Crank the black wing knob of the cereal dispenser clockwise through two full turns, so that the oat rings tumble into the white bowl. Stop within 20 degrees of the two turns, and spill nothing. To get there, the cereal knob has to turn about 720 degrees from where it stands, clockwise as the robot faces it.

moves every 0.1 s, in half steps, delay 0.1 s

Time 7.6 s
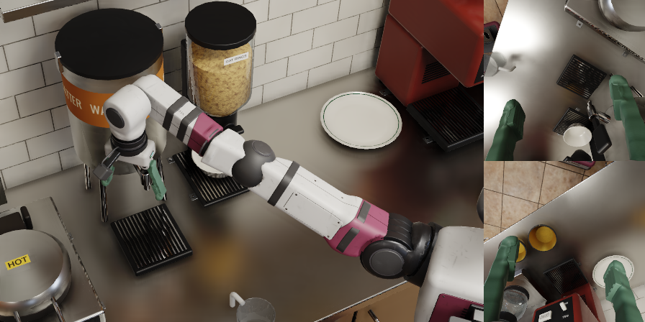C548 R655795563500600500405500530100e669759508 L450812512500600500405500530100e508774496

hold
L504502498497500499500
L510506497495502496500
L519512492490502490500
L528518489485502485500
L539526488481500481500e499502498
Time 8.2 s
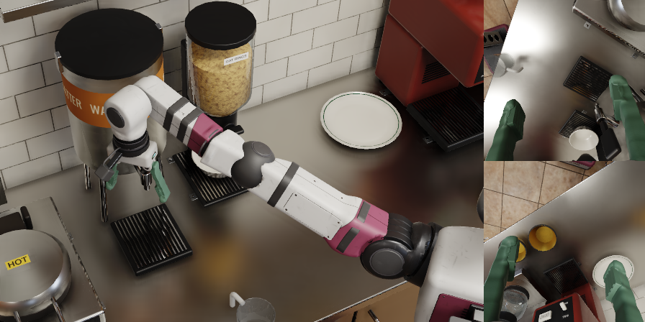C548 R655795563500600500405500530100e669759508 L453814511506600494405507531100e508775496

L550532487478500476500e502498499
L561536490479500473500e505494502
R502500499 L569536497481498469500e506494506
L579536507481496469500e506494508
L587534519483498468500
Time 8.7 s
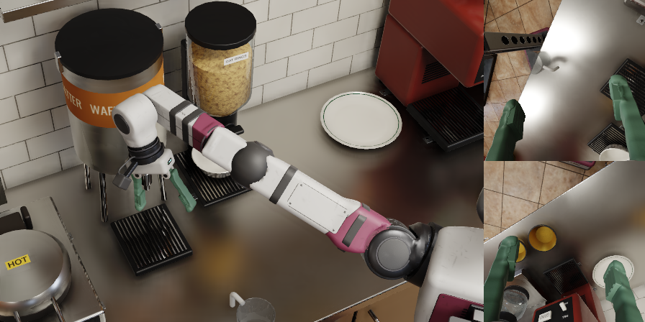C548 R655795563500600500405500530100e669759508 L469824508530592474410536526100e508775496

L592530528482504471500
L594526536482510475500e504492503
L585518543486514487500e502492499
L568512543493518499500e502490499
L557508542497522506500e494502492
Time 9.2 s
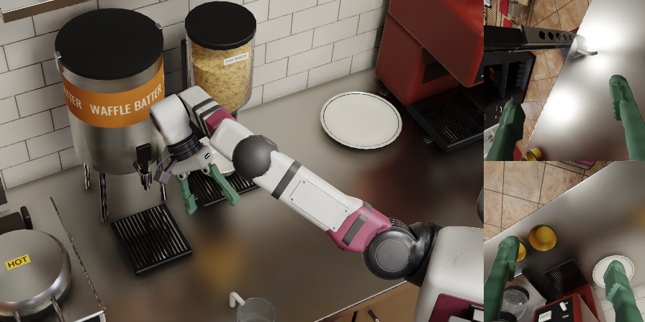C548 R655795563500600500405500530100e669759508 L493831517543579456421557524100e510772497

L543510545503522514500e490510490
L527512551508522523500e490516494
L514514551512520527500e491518496
L507518551517518527500e493518499
L501520549518516529500
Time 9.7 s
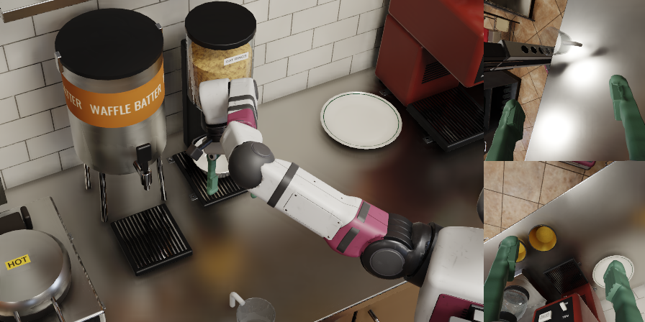C548 R655795563500600500405500530100e669760508 L501834529518587453419540543100e508775496

L496522548521514530500
L493526547521514527500
L492528545521514527500
L491528543521512527500
L492526540521512527500
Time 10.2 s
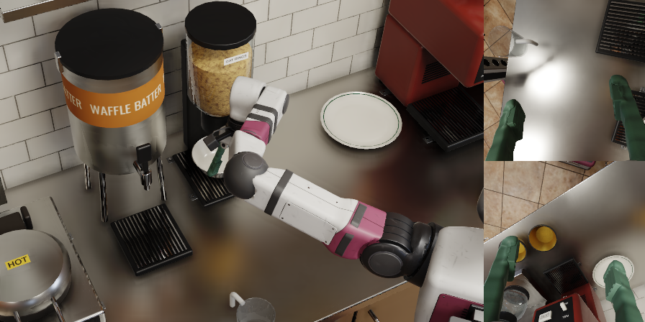C548 R655795563500600500405500530100e669760508 L500841542487595470419507559100e506782496

L493524538521514527500
L497520536523516526500
L497516533523516526500
L499512532524516523500
L501508531526516522500
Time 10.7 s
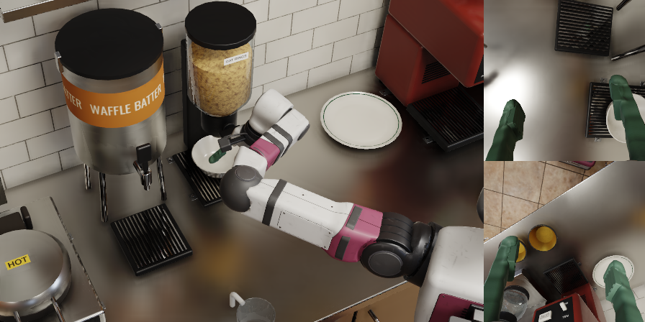C548 R655795563500600500405500530100e669760508 L499847552461592494431475567100e504791495

L501506531526516522500
L503504530527516520500
L502502529528516519500
L503502526527516517500
L502502524529516516500
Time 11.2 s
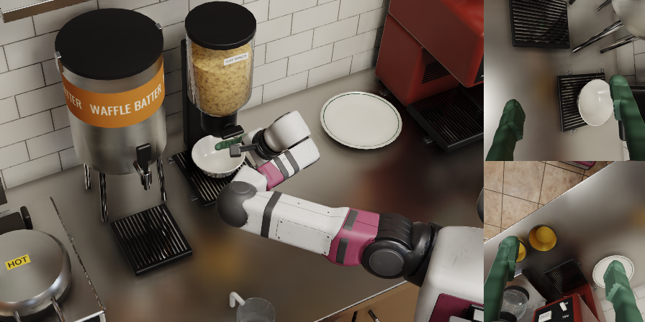C548 R655795563500600500405500530100e669760508 L500848560445580524449445566100e503798492

L501500522531518515500
L501500520530518513500
L502500517530516513500
L501500515530516513460
L500500513530518513460
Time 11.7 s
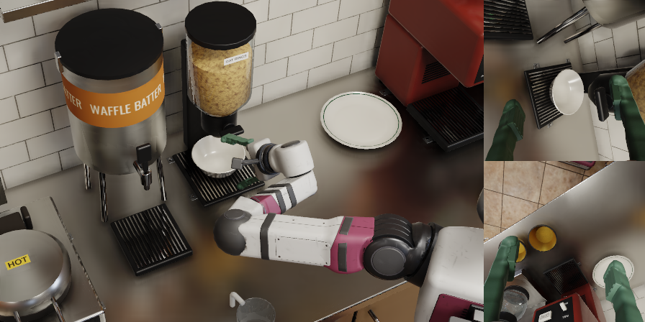C548 R655795563500600500405500530100e669760508 L500848566442562554467422554100e502810484

L502498512532518512460
L505496513532518512500
L506494515532518512500
L509490518532516512462
L512490518533514512500
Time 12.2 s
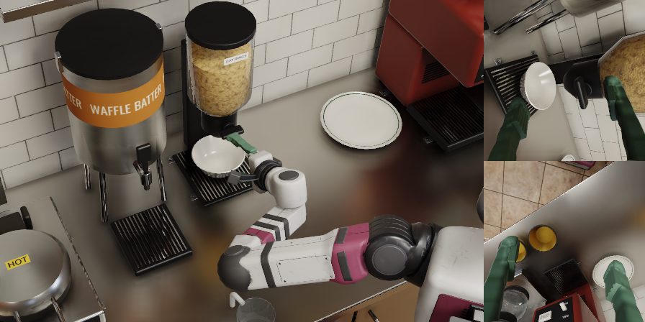C548 R655795563500600500405500530100e669760508 L501848570448536577484407532085e504824473

L514490517534512513500
L517490514532510512500
L516494509525508512500
L514498504519506510500
L513500502515504508500
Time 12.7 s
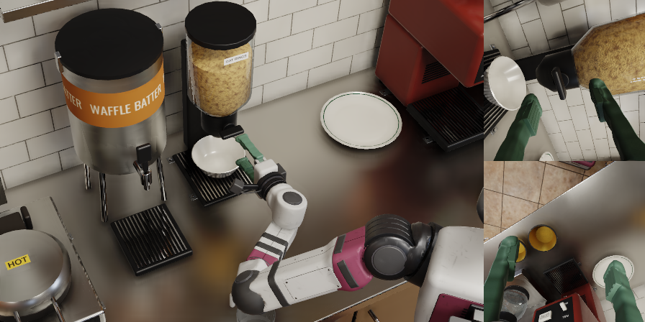C548 R655795563500600500405500530100e669760508 L505846573453507588497400506058e511838468

L510502501510504506500
hold
hold
hold
L491508521500502500476
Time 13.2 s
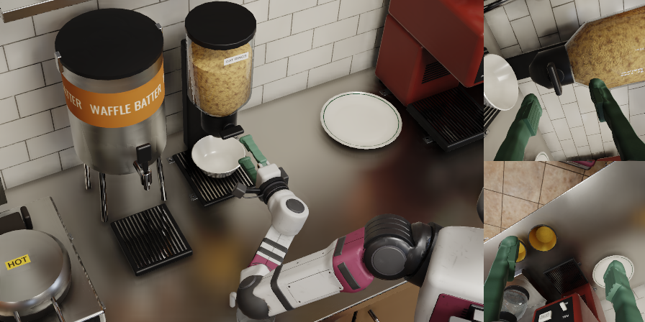C548 R655795563500600500405500530100e669760508 L507846574454500589500400500058e514841468

L481516544
L477518558501502497500
L474518562501504497500
L476512552
L481506540499502498460
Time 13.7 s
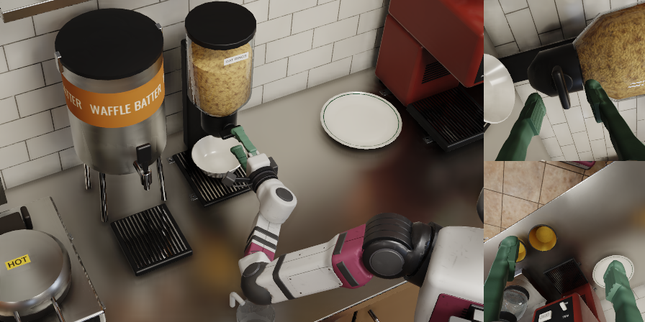C548 R655795563500600500405500530100e669760508 L501850587457499590499400499045e516843477

L486502525499500498460
L491500514
L497498506
hold
hold
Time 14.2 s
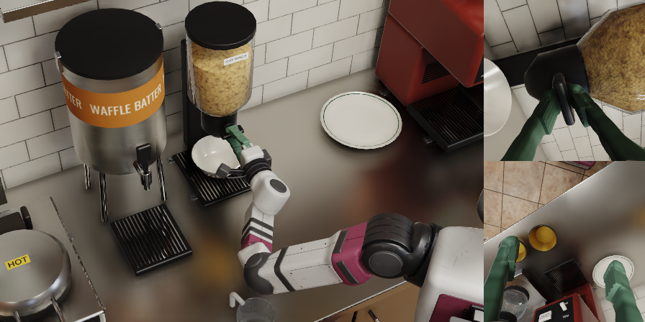C548 R655795563500600500405500530100e669760508 L499851592457500590499400500012e517843484

L500500500484500534500
L500500500468500567500
L500500500459500584500
L500500500454500593500
L500500500453502598500
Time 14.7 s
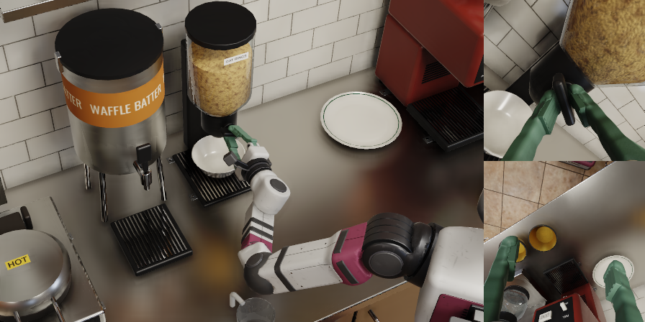C548 R655795563500600500405500530100e669760508 L499851592456501590547415523011e517843484

L500500500453502598500
L500502500453500598500
L500502500453500598500
L498502501453500598500
L497502499453500598500
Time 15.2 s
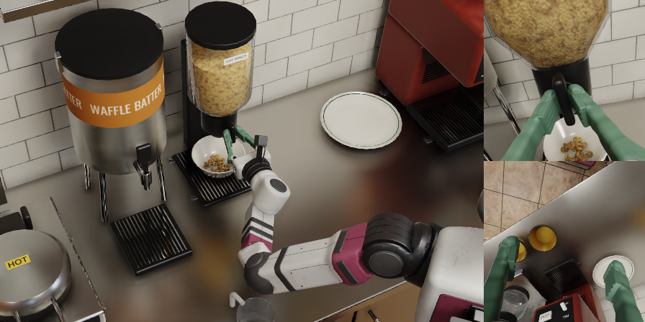C548 R655795563500600500405500530100e669760508 L499850592457500590590502543011e517843484

L497502499453500598500
L497502499453500598500
L497502499453500598500
L497502499452502596500
L497500499457502589500
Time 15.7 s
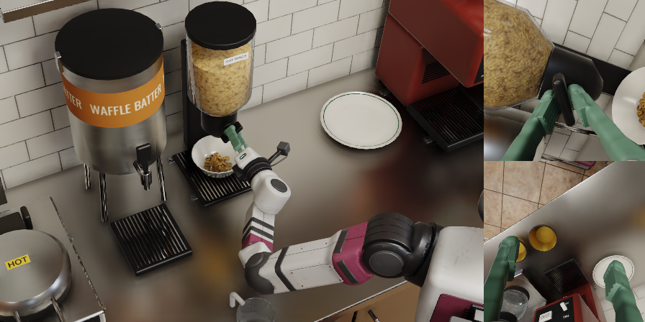C548 R655795563500600500405500530100e669760508 L499851593457500590544587521011e517843484

L497500499465500574523
L497500499478500544500
L497500499492500515500
hold
hold
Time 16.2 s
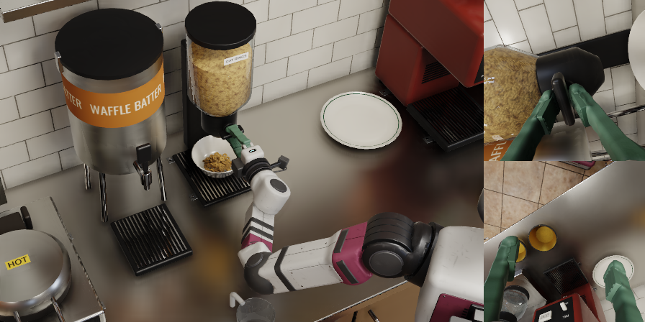C548 R655795563500600500405500530100e669760508 L499851592457500590501600500017e517843484

hold
hold
L502498499
L504500498501500497500
L507500487508500485500
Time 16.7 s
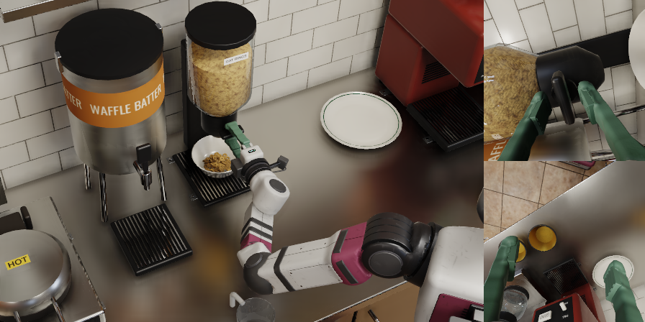C548 R655795563500600500405500530100e669760508 L499851592457500590501600500034e517843483

L512500475514500472500
L516498471517500468500
L516498471520500462500
L510500481530500438500
L504500495543500415500
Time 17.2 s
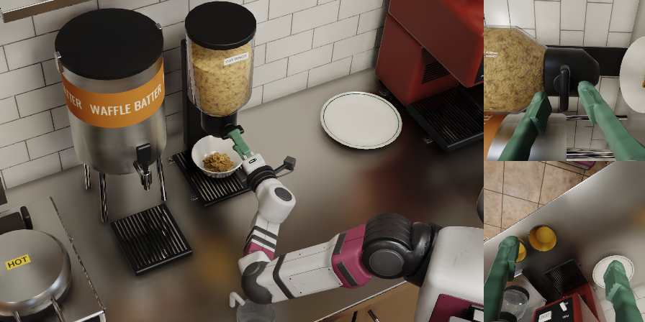C548 R655795563500600500405500530100e669760508 L502851586457500590533593515034e516843478

L499500503547500406500
L498500501547500402500
L500500500547500402500
L500500500548500404500
L500500500548500404500
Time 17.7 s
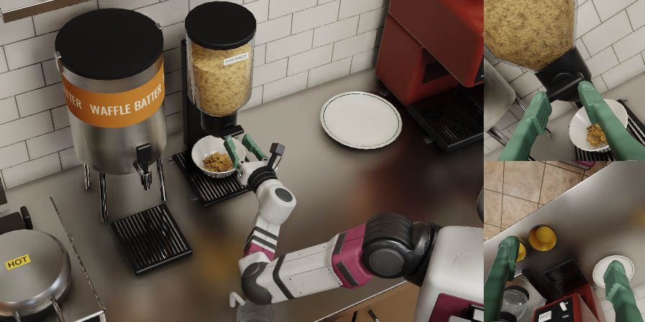C548 R655795563500600500405500530100e669760508 L502851586457500590589519542034e516843477

L502498499547500402500
L502498499547500402500
L500500500548500404500
L500500500547498402500
L498500501546500407500
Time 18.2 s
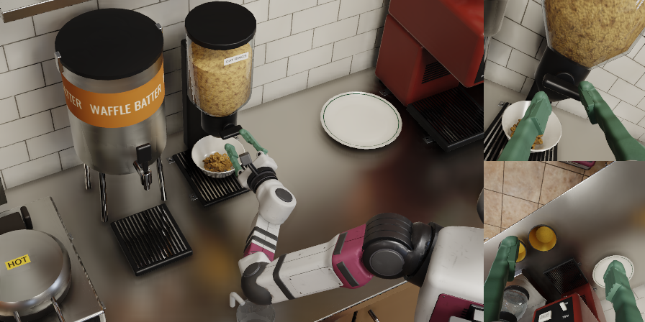C548 R655795563500600500405500530100e669760508 L502851586457500590559425528034e516843477

L492500511535500429500
L489500522523500454500
L488500525519500463500
L489500522516500466466
L491500516512500475500
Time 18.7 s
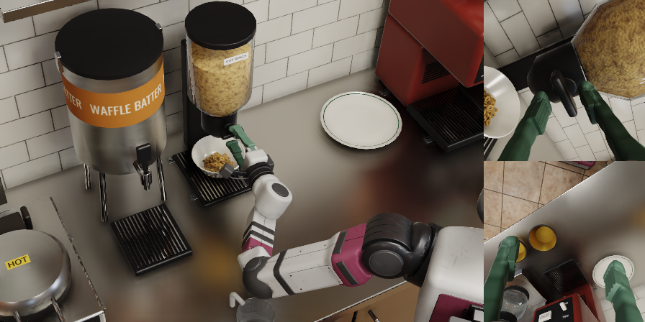C548 R655795563500600500405500530100e669760508 L500851590457500590509400504034e517843481

L494500510507500487500
L497498504503500494500
hold
hold
hold
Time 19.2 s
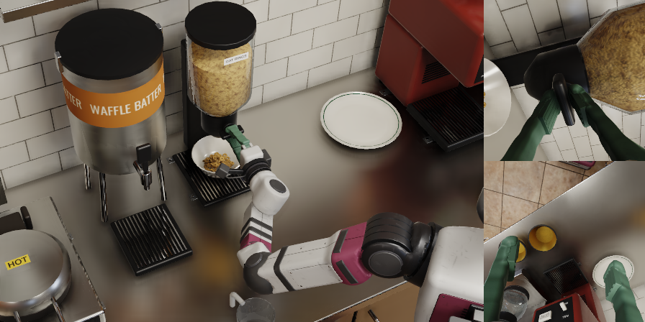C548 R655795563500600500405500530100e669760508 L499851592457500590499400499012e517843484

hold
hold
L500500500484500534500
L500500500467500565500
L500500500459500584500
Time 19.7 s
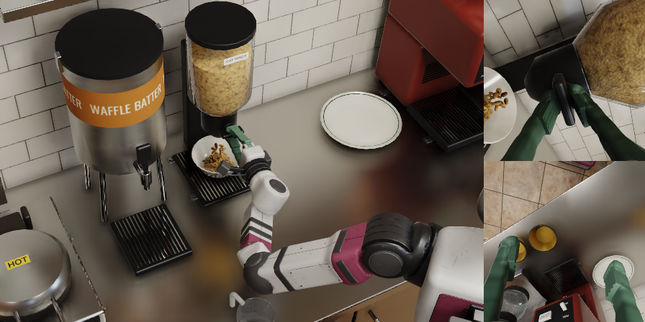C548 R655795563500600500405500530100e669760508 L499851592457500590516402508011e517843484

L500500500455500594500
L500500500455500597500
L500502500453500598500
L500502500453500598500
L499502498453500598500
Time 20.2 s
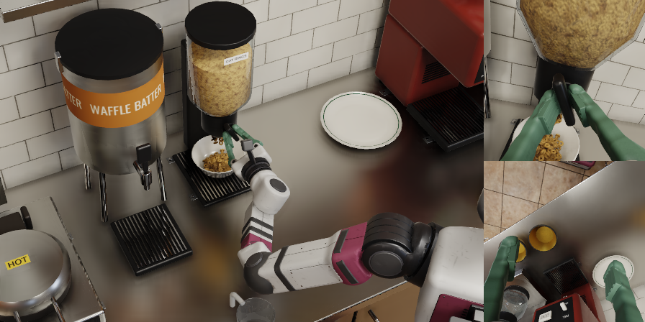C548 R655795563500600500405500530100e669760508 L499850593457500590583461540011e517843484

L499502498453500598500
L499502498453500598500
L499502498453500598500
L499502498453500598500
L499502498453500598500
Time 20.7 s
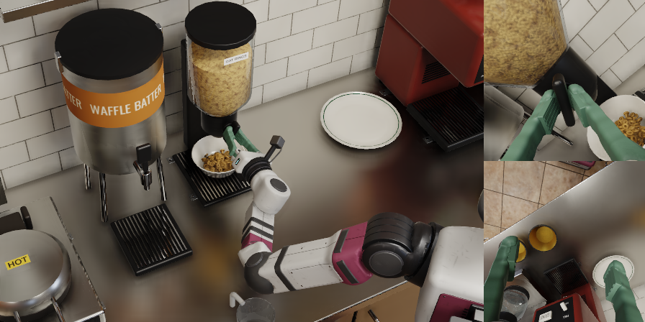C548 R655795563500600500405500530100e669760508 L499850593457500590572560535011e517843484

L499502498452502596500
L497502499457502589500
L497500499463500574523
L497500499478500544500
L497500499494500514500
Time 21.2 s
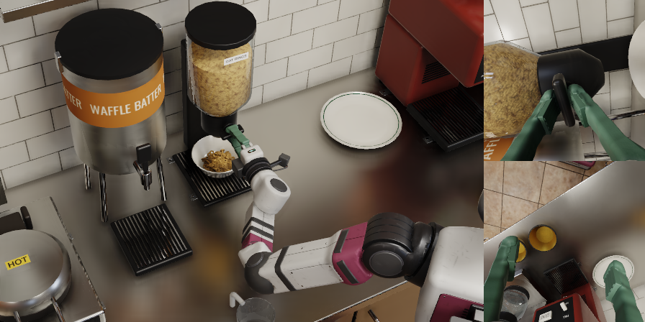C548 R655795563500600500405500530100e669760508 L499851593457501590504600501012e517843484

L499500498
L502498499500500500500
L502498499
L504498498501500497500
L507500487508500485500
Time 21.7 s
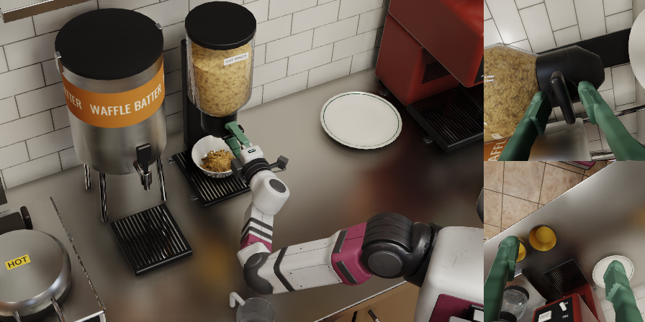C548 R655795563500600500405500530100e669760508 L498851592457500590501600500034e517843484

L512502475514500472500
L516500471517500468500
L516498471520500462500
L510498481530500438500
L504500495541500416500
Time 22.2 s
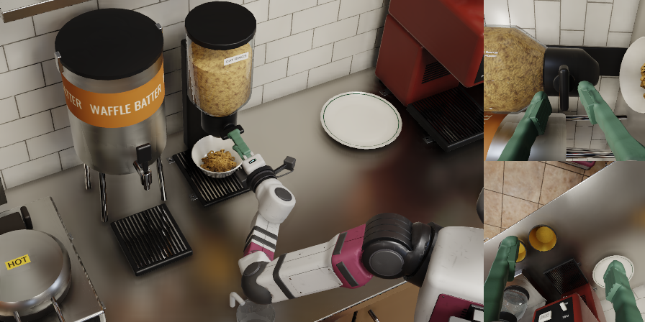C548 R655795563500600500405500530100e669760508 L502851586457500590533593516034e516843478

L501500502547500406500
L499500503547500402500
L498500501547500402500
L499500498548500404500
L501500497548500404500
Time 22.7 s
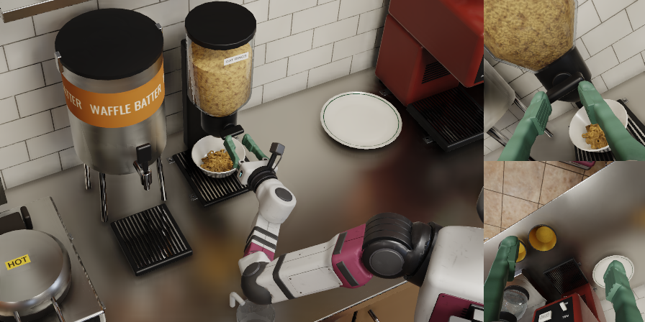C548 R655795563500600500405500530100e669760508 L502851586457500590589519542034e516843478

L502500499547500402500
L500500500549500401500
L500500500549498401500
L500500500547500402500
L499498503546500407500
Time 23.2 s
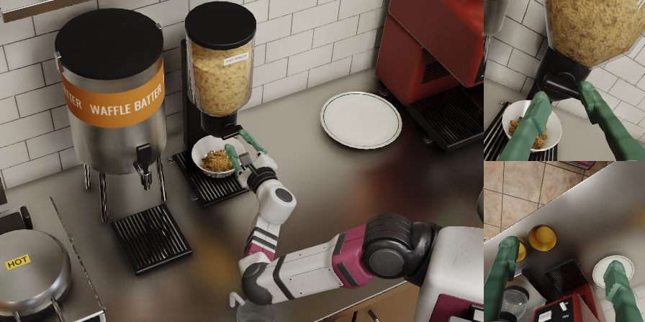C548 R655795563500600500405500530100e669760508 L502851586457500590559424528034e516843477

L492498511536500431500
L489500522523500454500
L488500525517500464500
L489500522516500466466
L491500516512500475500
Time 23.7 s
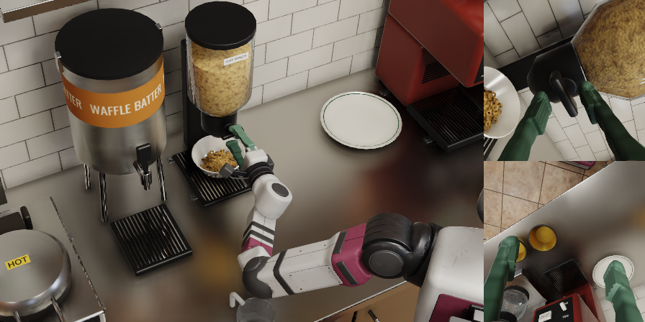C548 R655795563500600500405500530100e669760508 L500851590457500590509400504034e517843481

L494500510506500486500
hold
L500498500
hold
hold
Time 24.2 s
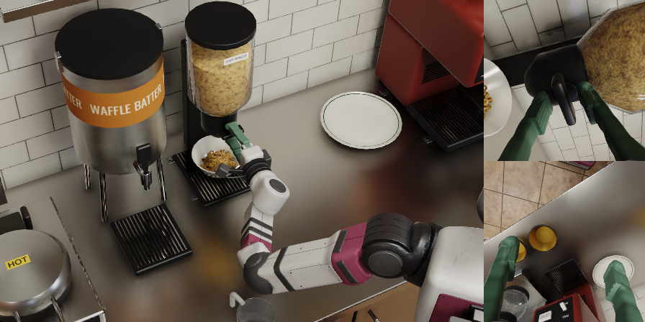C548 R655795563500600500405500530100e669760508 L499851592457500590499400500029e517843484

hold
hold
hold
L500500500486500533500
L500500500469500564500
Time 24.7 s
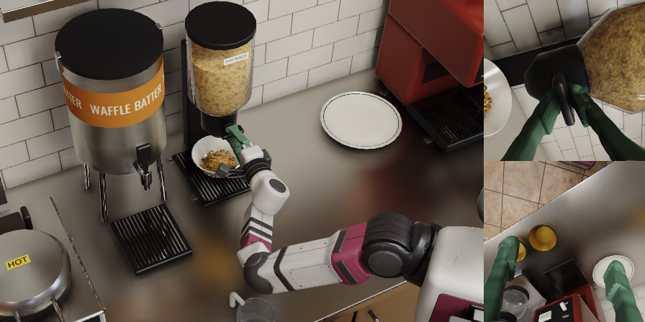C548 R655795563500600500405500530100e669760508 L499851592457500590503400502011e517843484

L500500500459500584500
L499500498455500594500
L499500498455500597500
L499500498453500598500
L499502498453500598500
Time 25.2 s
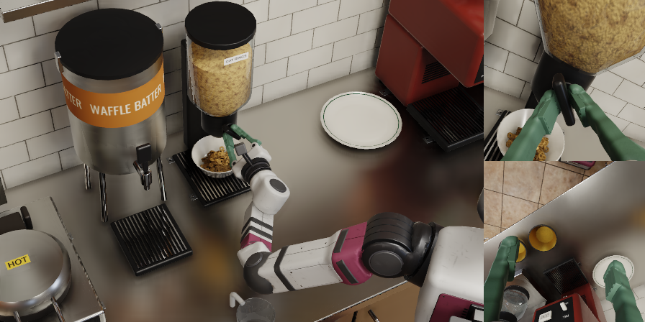C548 R655795563500600500405500530100e669760508 L499850593457500590574443536011e517843484

L499502498453500598500
L499502498453500598500
L499502498453500598500
L499502498453500598500
L499502498453500598500
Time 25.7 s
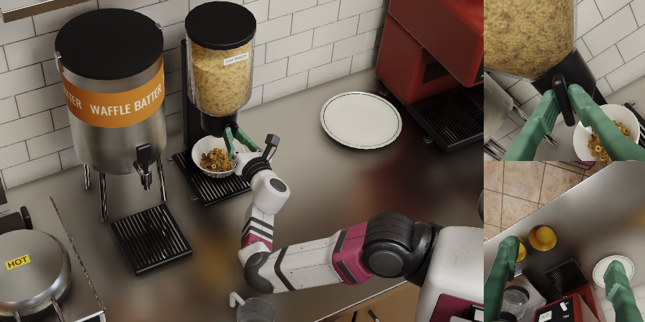C548 R655795563500600500405500530100e669760508 L499850593457500590582543539011e517843484

L499502498453500598500
L499502498454502595500
L499500498457502589500
L499500498463500574523
L499500498478500544500
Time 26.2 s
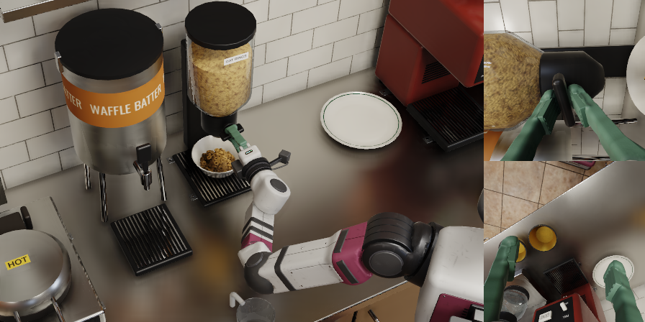C548 R655795563500600500405500530100e669760508 L499851593457500590514599506011e517843484

L497500499494500514500
hold
L499500498
hold
hold
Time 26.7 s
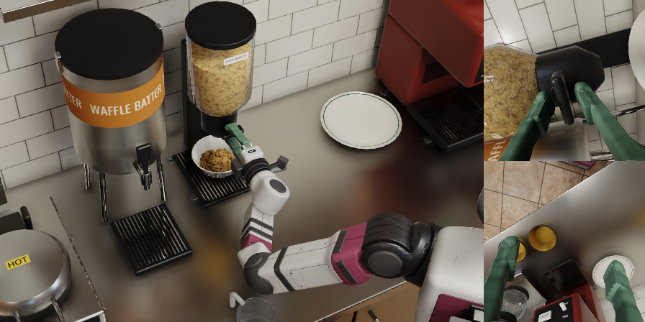C548 R655795563500600500405500530100e669760508 L498851592456500590501600500031e517843484

hold
L504498498501500497500
L507498487506500486500
L512500475514500472500
L515500469519500467500
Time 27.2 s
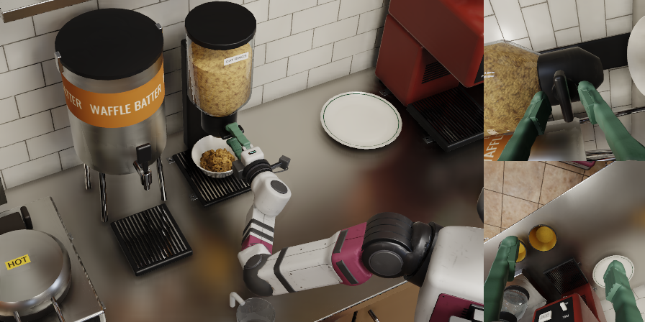C548 R655795563500600500405500530100e669760508 L499851591457501590509600504034e517843482

L516500471520500462500
L511500483530500438500
L504498495541500416500
L500500500547500406500
L498500501548500404500
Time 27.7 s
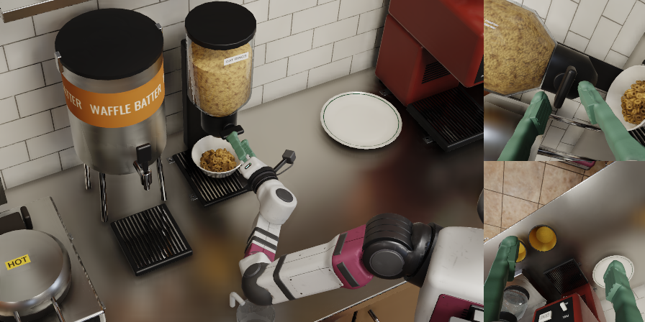C548 R655795563500600500405500530100e669760508 L502850586457500590562573530034e516843477

L498500501547500402500
L500500500547500402500
L502500499548500404500
L502498499548500404500
L500498500548500404500
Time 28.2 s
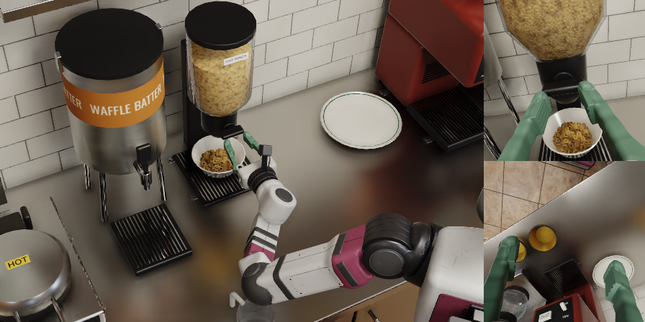C548 R655795563500600500405500530100e669760508 L502851586457500590588478542034e516843477

L500500500547500402500
L500502500549500401500
L498500501547500406500
L492500511535500429500
L489498522523500454500
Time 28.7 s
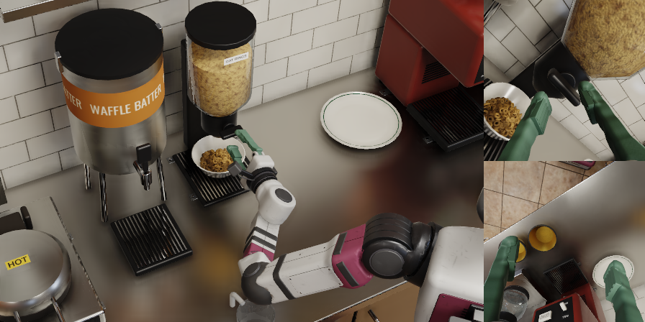C548 R655795563500600500405500530100e669760508 L502851586457500590531406514034e516843478

L488500525517500464500
L489500522514500467466
L491500516512500475500
L494500510506500486500
L498498505503500494500
